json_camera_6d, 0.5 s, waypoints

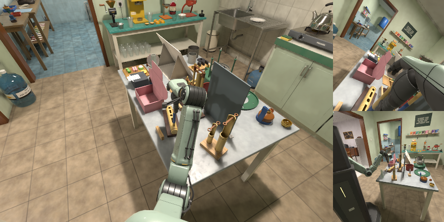R 33 -61 808, -7 42 91, -20 -90 40, 108, tips 20 -8 149, 31 120 150, 8 120 150, -13 48 79. Base. Head -73 44. Camera 748, 0 -72 -70
{"arm": {"position": [0.033, -0.061, 0.808], "rotation": [-0.978, 0.149, -0.148, -0.196, -0.897, 0.396], "gripper": 0.108, "thumb": [0.020, -0.008, 0.149], "index": [0.031, 0.120, 0.150], "middle": [0.008, 0.120, 0.150], "ring": [-0.013, 0.048, 0.079]}, "base": [0.000, 0.000, 0.000], "head": [-1.272, 0.775]}

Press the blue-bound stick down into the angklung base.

{"arm": {"position": [0.033, -0.059, 0.812], "rotation": [-0.978, 0.146, -0.152, -0.195, -0.901, 0.388], "gripper": 0.108, "thumb": [0.020, -0.008, 0.149], "index": [0.030, 0.120, 0.150], "middle": [0.008, 0.120, 0.150], "ring": [-0.013, 0.048, 0.079]}, "base": [0.000, 0.000, 0.000], "head": [-1.270, 0.774]}
